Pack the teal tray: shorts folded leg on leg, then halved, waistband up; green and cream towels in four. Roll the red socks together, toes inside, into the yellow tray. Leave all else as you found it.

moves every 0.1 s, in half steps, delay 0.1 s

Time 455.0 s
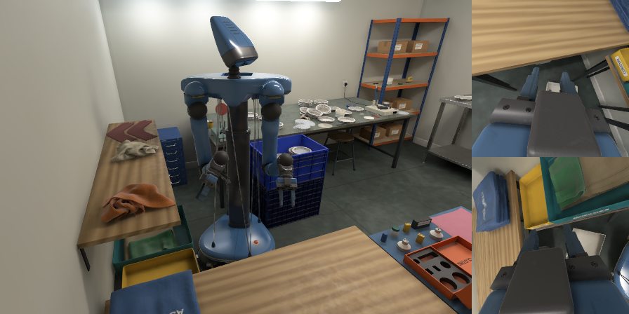C526 R451684510454570445465542583052e451691600 L556686497495564424400500506044e548694607

R516490502512470516500
R514490503512470516500
R512490504511470517500
R512490504511470517504
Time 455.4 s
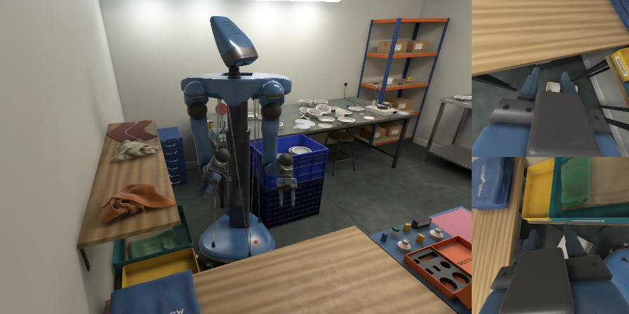C526 R455682510458569442442529576052e451691600 L556686497495564424400500506044e548694607

R514490503511472517500
R514490503511472517505
R511490502511470517500
R511490502511470517506
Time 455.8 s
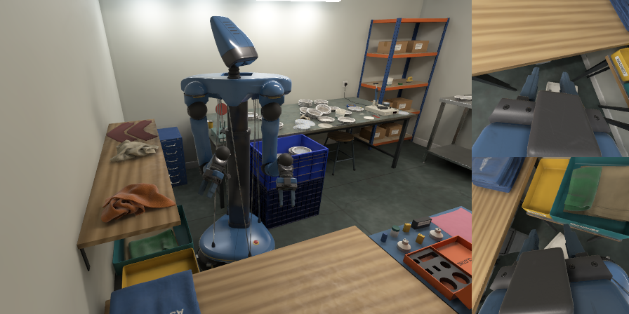C526 R458679511462569438423514562052e451691601 L556686497495564424400500506044e548694607

R511492502512472519500
R511490502512472519508
R508490502511470517500
R508490502511470517500
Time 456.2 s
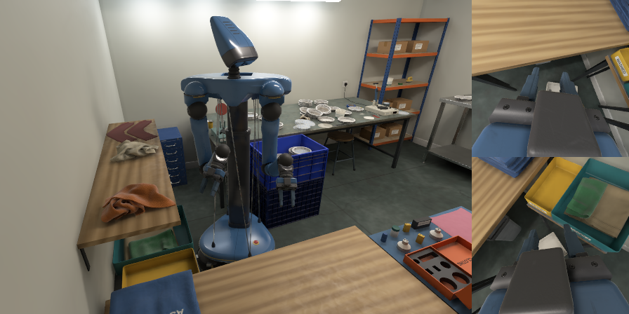C526 R460677512467569436410497544059e452691601 L556686497495564424400500506044e548694607

R508490502510472520500
R507490503509474521500
R506490501507474522500
R507490500507472522504
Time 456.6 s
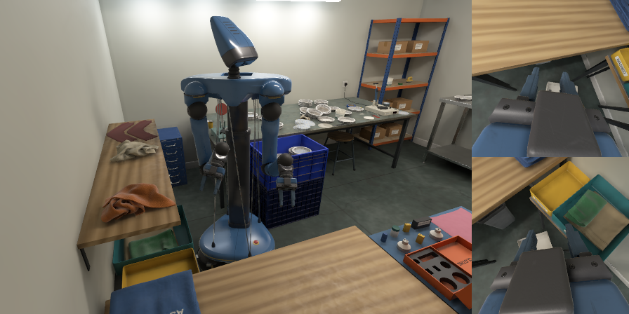C526 R462675512471570434404481522060e452691601 L556686497495564424400500506044e548694607

R507488500507472522500
R507488500505472523505
R507490500505472523500
R508490502505474523500
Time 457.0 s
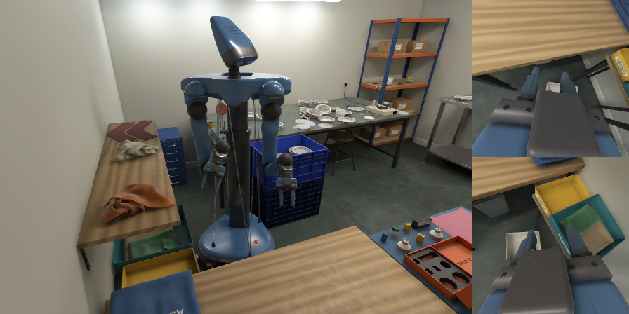C526 R463673512473568431407464500065e452691601 L556686497495564424400500506044e548694607

R507490500505474523500
R507490500507474522503
R506490498507474522500
R506490498505472523500
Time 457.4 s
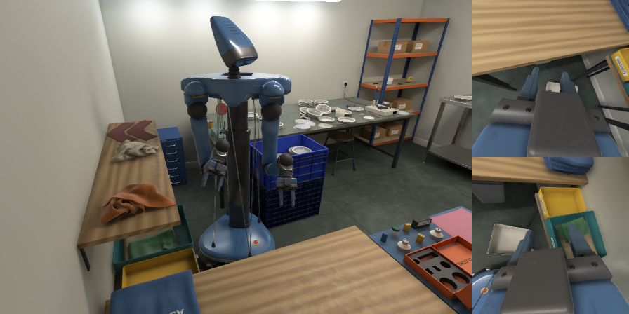C526 R465671512476566429417448480068e452691601 L556686497495564424400500506044e548694607

R506490498505472523500
R506490501505474523503
R506490501507474522500
R506490498508472523500
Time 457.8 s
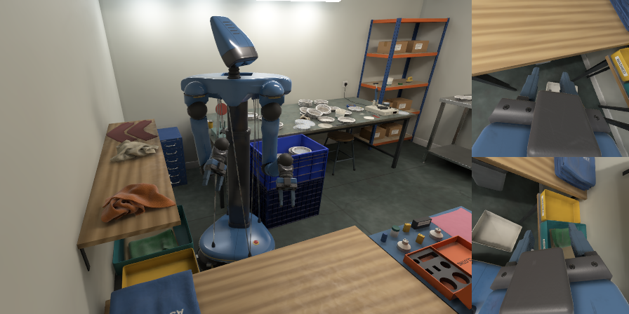C526 R467669512479565427433436462071e452691600 L556686497495564424400500506044e548694607

R505490497506472525500
R506490498505474523503
R504490500505474523500
R504490500507472522500
